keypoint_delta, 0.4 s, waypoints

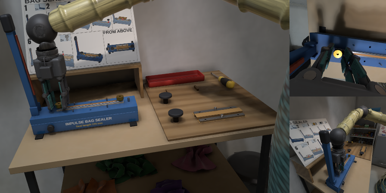R -307 342 800, 0 100 0, 100 0 0, 33. Base. Camera 435, -3 40 92, 100 7 0

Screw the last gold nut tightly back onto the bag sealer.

R500500500516500463484500539 B500500500
